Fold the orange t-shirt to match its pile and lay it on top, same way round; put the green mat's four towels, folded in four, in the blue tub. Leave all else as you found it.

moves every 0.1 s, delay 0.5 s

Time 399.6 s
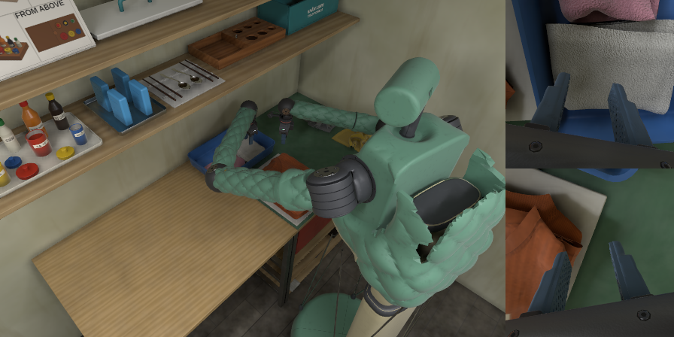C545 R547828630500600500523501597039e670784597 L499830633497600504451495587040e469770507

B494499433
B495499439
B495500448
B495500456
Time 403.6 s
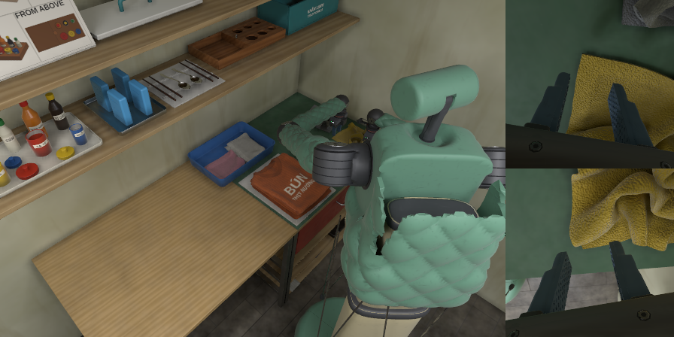C545 R661849638503600504557495582039e744787540 L622850671504600503570495571040e541771572

L498498499
hold
hold
hold
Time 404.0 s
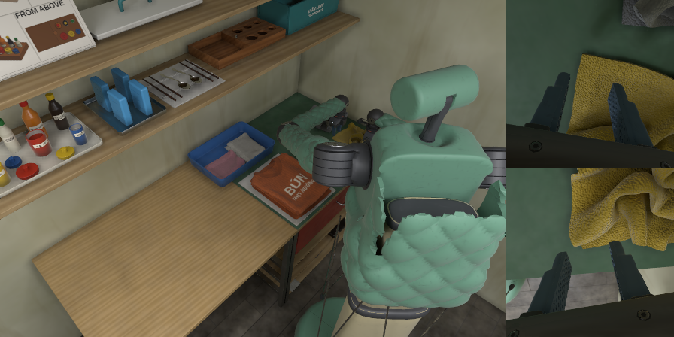C545 R661849638503600504557495582039e744787540 L622850671504600503571495571040e541771572

R502503498 L500504499
R504508496500499500500 L500510499
R506513495 L500515499501500501500
R506515496501499500500 L501516500
R504515498 L500515499e520502502
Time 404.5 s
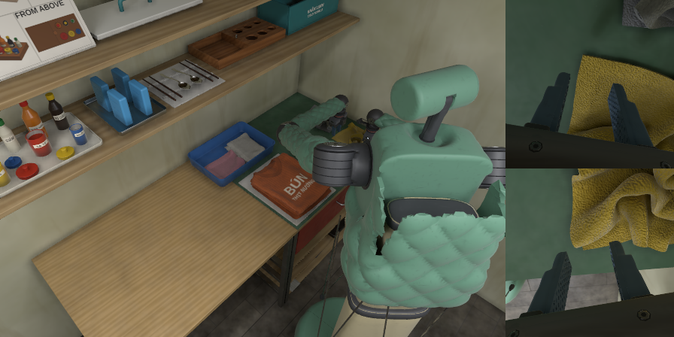C545 R661850638503600504557495582039e743788540 L622849671504600503571495571040e540771572

R500512499500499500500 L499511499
R497508500 L498506500
R497504501 L499503499
R498501500
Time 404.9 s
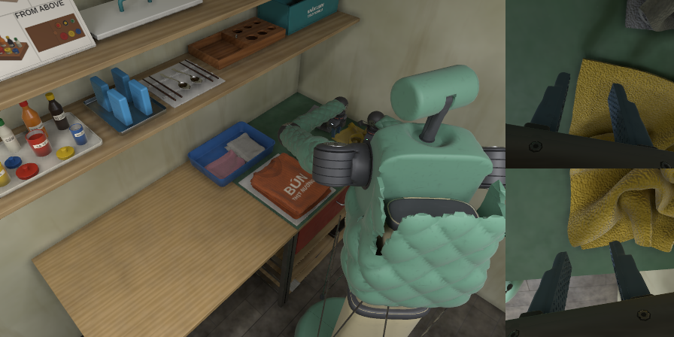C545 R663853637503600504556495582039e744789539 L622854671504600504571495571040e542772571

hold
hold
hold
hold
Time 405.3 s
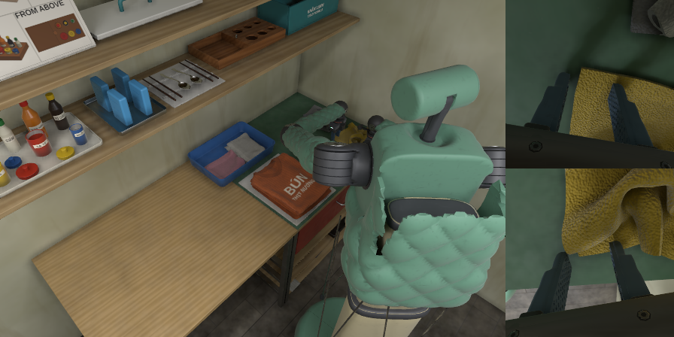C545 R663860637503600504555495583039e743790538 L622860672503600504571495571040e545773571

R499499500 L499500499
R499501500 L499501499
R499502499 L499501498
L499501498
R500501499 L499502499
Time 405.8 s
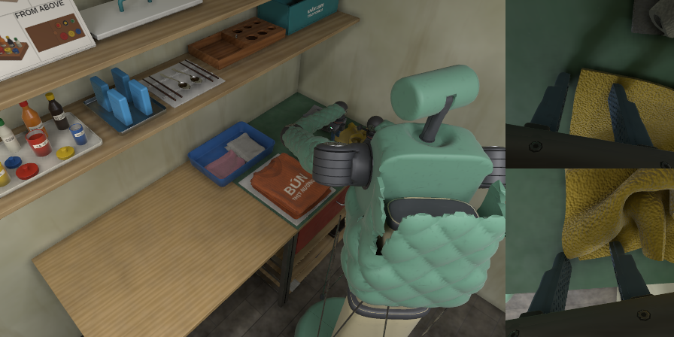C545 R663860637503600504556495583039e743790538 L622860672503600504571495571040e545773571

R500502499
R500502499
R500503499
hold
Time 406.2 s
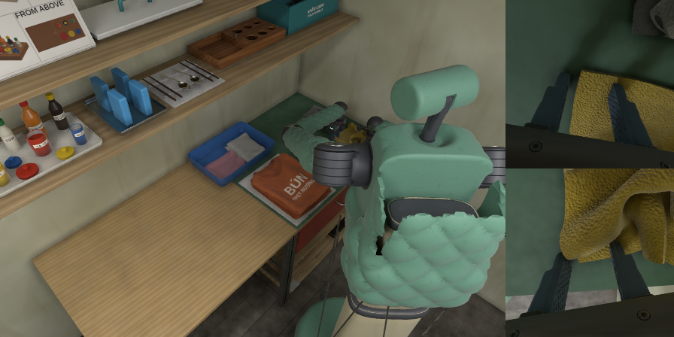C545 R663861637503600504556495583039e743791538 L622861672503600504571495571040e545774571

hold
R500502499
hold
R500501499500500500495 L499502499500500500495
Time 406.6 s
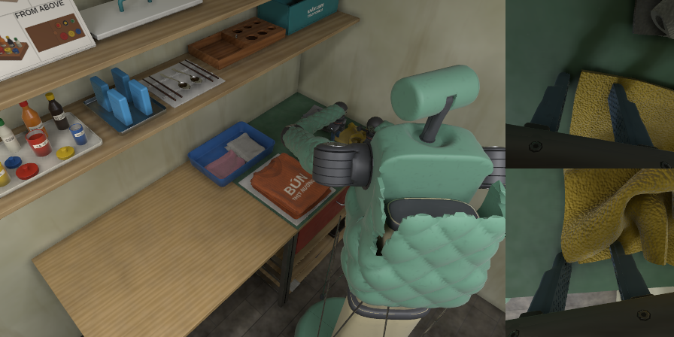C545 R663861637503600505555494583039e742791538 L622861672504600504571494571040e546774571

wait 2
R499502498 L499501499
R499502498499500500495 L499501498499500500495
R500501499 L500501499
R500501499499500501495 L500501499500499501495
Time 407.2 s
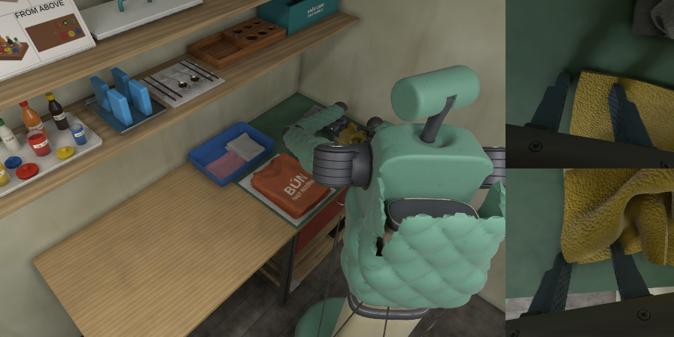C545 R663861637503600506555494583035e742791538 L622861672504600504571494571040e546774571

R501502500 L501501500
R501502501499500500494 L501501500500500500494
R501501501 L501502500
R501501502500500500493 L501502501500500500493
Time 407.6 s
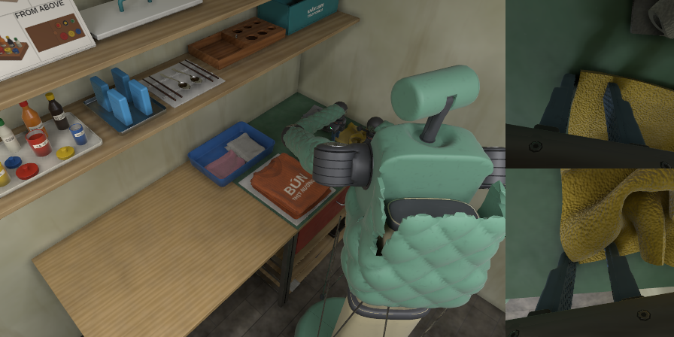C545 R664861638503600505555494583030e742791538 L622861672504600504571494571030e546774571

L501501501
R501501502500500500495 L501501501500500500493
R502501503 L501502502
R501501502500500500497 L501501501500500500495
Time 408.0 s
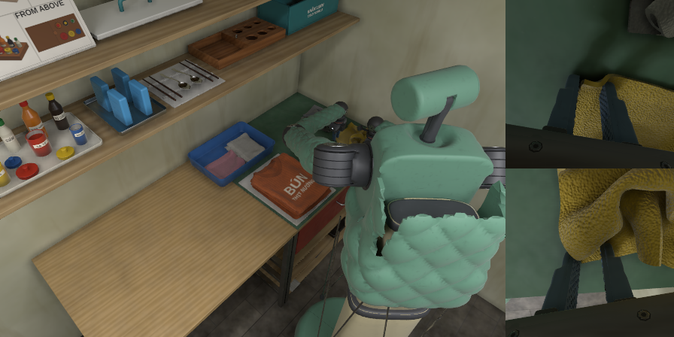C545 R664861638503600505555495583022e742791538 L623861672504600505570494571022e547774571

R501501502 L501501501
R501501501 L501501501500500500495
R502501502 L502501502500500500495
R502501503
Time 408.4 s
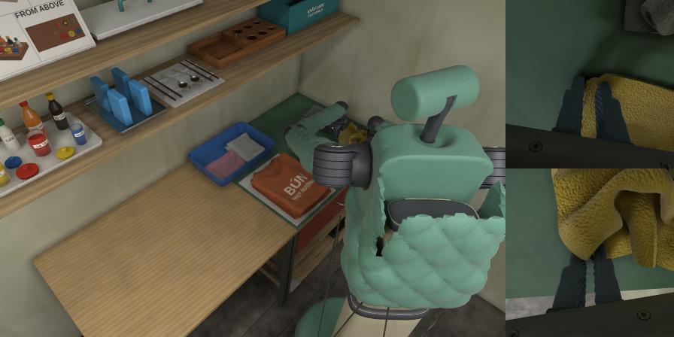C545 R664861639503600505555495583009e742791538 L624861673504600504570494571013e548773571

L502500501
R501501501
L501501500
hold
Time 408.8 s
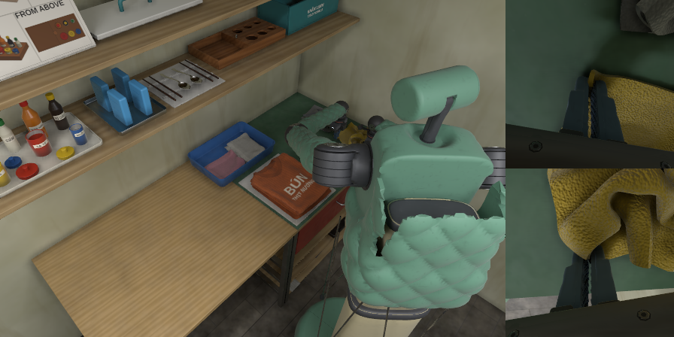C545 R665861640502600505555495583005e742790539 L624861674503600504570495571005e550773572

hold
hold
hold
R501500500500501499500 L500500499
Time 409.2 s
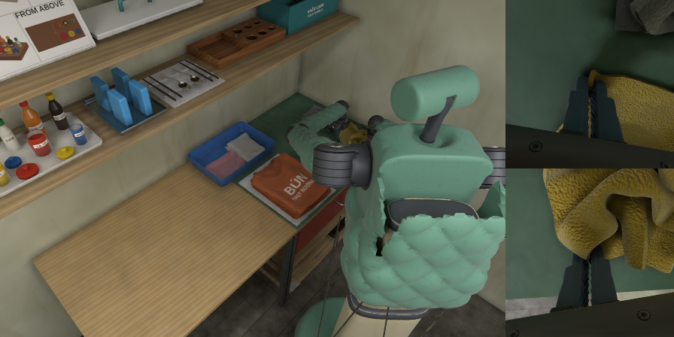C545 R665861640502600505555495583005e742790539 L625861674503600504570495571005e551773572

R501498500500502499500 L500497499501499499500
R500493499501502499500 L499492499
R500486498501503499500 L498485499501499499500
R500478496501503499500 L498477499500499499500
R499473495500503499500 L496474498500498499490
R499476496500502499500 L496477498
R498484498 L497484498
R498491499 L498491499
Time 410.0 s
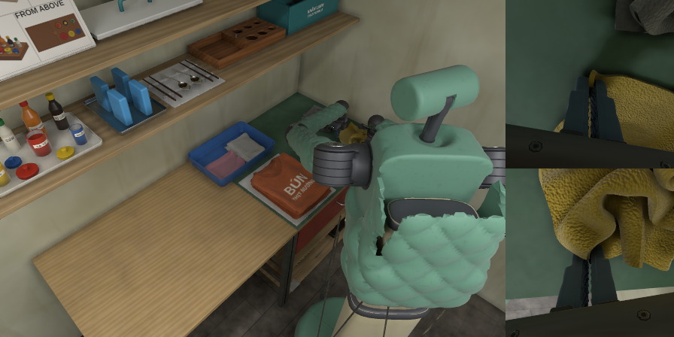C545 R665860641503600505557494582005e742790539 L625860675504600505570494571005e549773572

hold
hold
hold
hold
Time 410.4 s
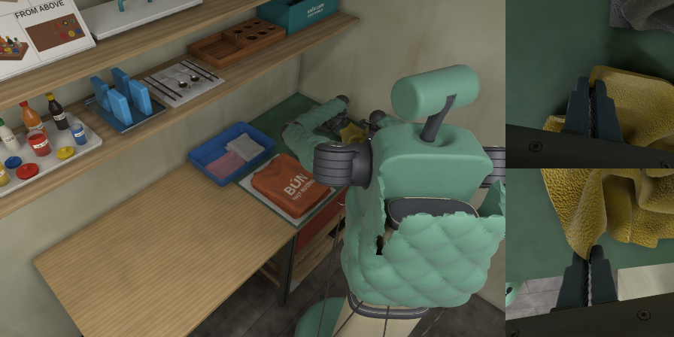C545 R666850639505600505560493580005e745788539 L624850674505600505568493573004e544770573

hold
hold
hold
hold
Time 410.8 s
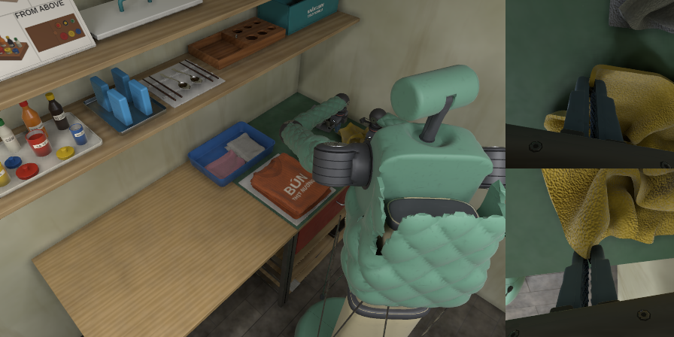C545 R665849639505600505560493580005e745787540 L624849675505600505568493573004e543770573

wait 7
R500496498 L498496499
R500493498 L497493499501499499500
R500489496501500499500 L495488498
R500484495502500499500 L493483497501498499500
R500478493502499499500 L492477496501497499500
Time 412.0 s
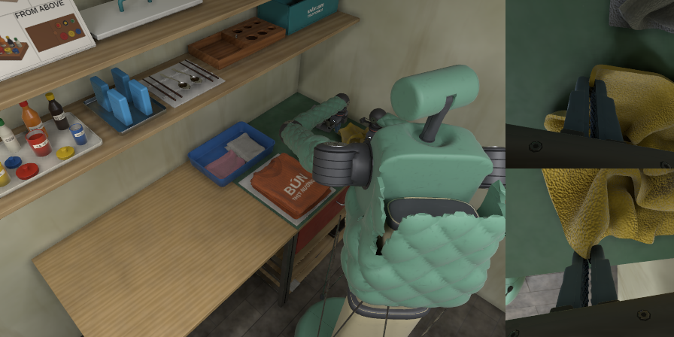C545 R665849639505600505560493580005e745787540 L624849675505600505568493573004e543770573

R501473491502499499500 L488473494502496498500
R501468490503498498500 L485468492503494497500e480493499
R501465489503498498500 L483465490503493497500
R501462488504497498500 L481463489504492497500
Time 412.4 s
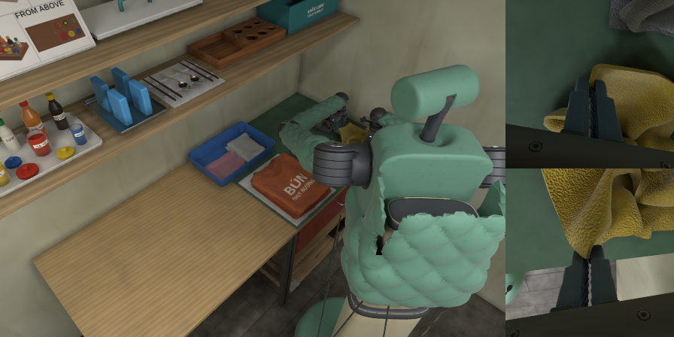C545 R666845638506600507560491580005e747786539 L622845674506600506567491574004e539769572

R502462487505496497500 L480463486504492497500
R501461487505494497500 L478462483505491497500
R502461488505493496500e511484505 L477461479505491496500
R502461488506491496500e511483505 L475462475506490496500
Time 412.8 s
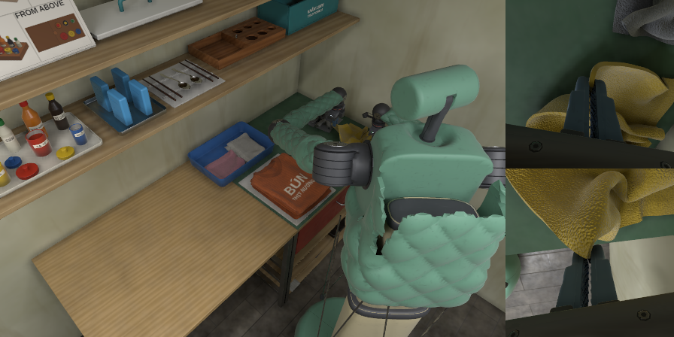C545 R666835635507599510558487581005e750784539 L617834672508599510562487578004e530767571

R502462488507490496500e511483504 L474462474506490496500
R501462488507489497500 L475462471507490497500
R500463489507490497500 L476462470507490497500
R499463489507490497500 L476463469507490497500
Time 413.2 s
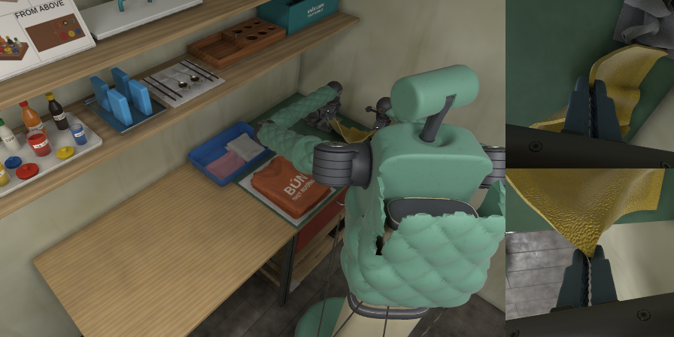C545 R667818630510598518551479583005e756779538 L608818666511598519551478584004e514764567

R499464489507490497500 L476465470507490497500
R498464490508491498500 L477466468507490498500
R497466489508491498500 L478465467507491498500
R497469490507491499500 L480468468507492499500e476490483
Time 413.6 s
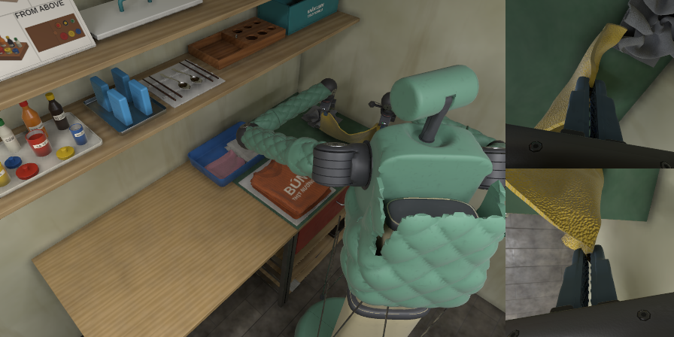C545 R668802625512595530537468587005e764771538 L597802654512594531536467587004e495762558

R496472491506492499500 L482472471506492499500e478490484
R496478492505494499500 L485477476505493499500
R497482494504496499500 L489482481504495499500
R499488496503497500500 L493489487503497500500
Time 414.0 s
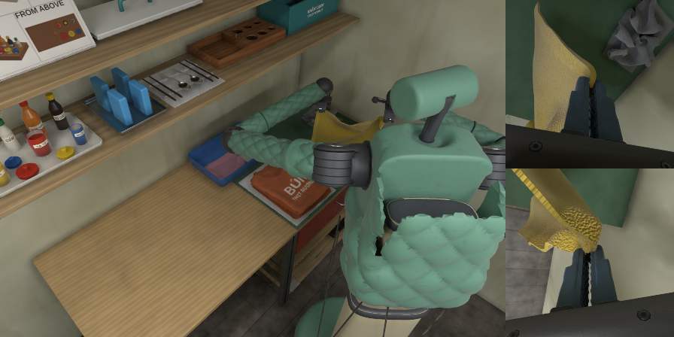C545 R667787621511590542523457587005e768765538 L587787641511590542522456587004e480759548

R500492497502498500500 L496493492502498500500
L499496495
hold
hold
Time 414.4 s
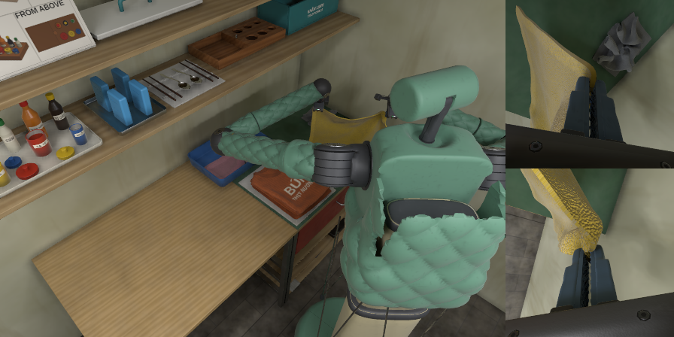C545 R665777617507586550513449585005e772760538 L579776630507586551512448585004e469755540

hold
hold
hold
R501499498 L502498499
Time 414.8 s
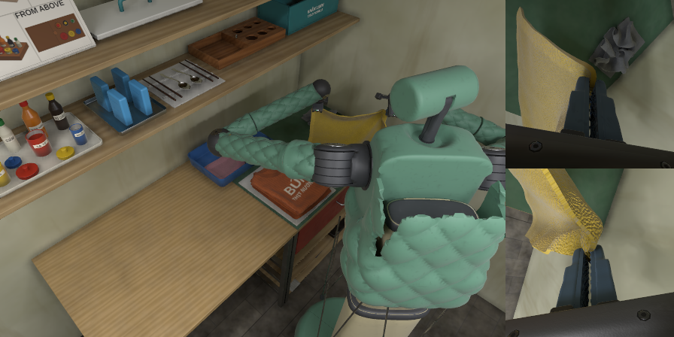C545 R665774617506585553511447584005e772759538 L578774627506584553510446584004e466754537

R502499498
hold
hold
hold
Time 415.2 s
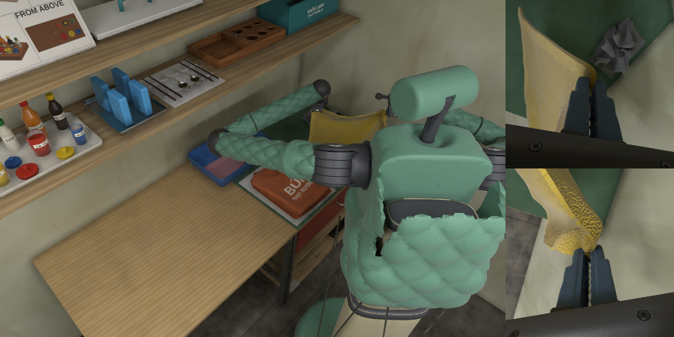C545 R665774617506585553511447584005e772759538 L578774627506584553510446584004e466754537

hold
hold
hold
hold
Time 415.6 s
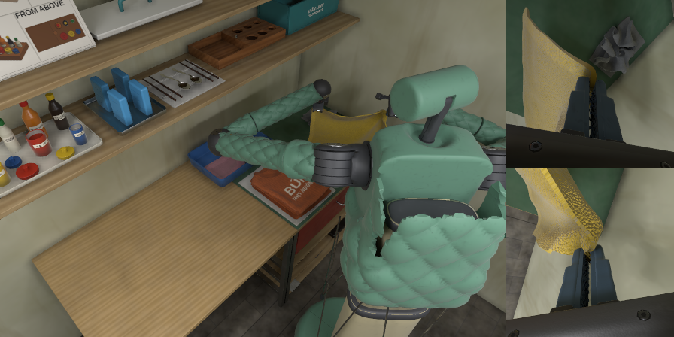C545 R665774617506585553511447584005e773759537 L578774627506584553510446584004e467754538

hold
hold
hold
hold
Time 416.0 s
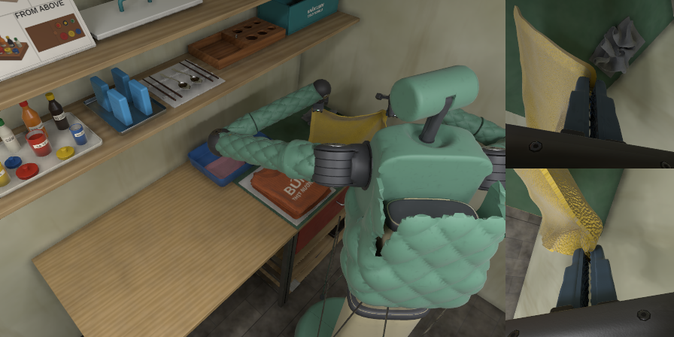C545 R665774617506585553511447584005e773759537 L578774627506584553510446584004e467754538

hold
hold
hold
hold
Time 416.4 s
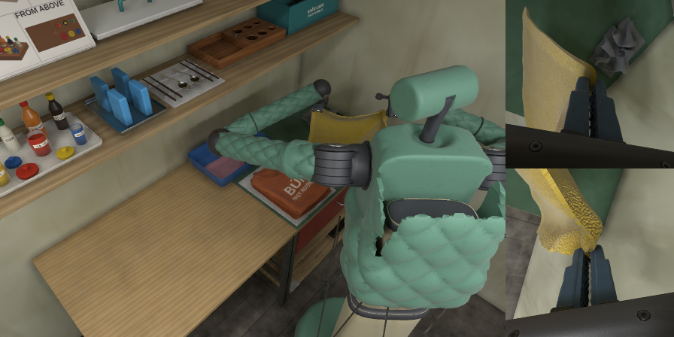C545 R665774617506585553511447584005e773759537 L578774627506584553510446584004e467754538

hold
hold
hold
hold
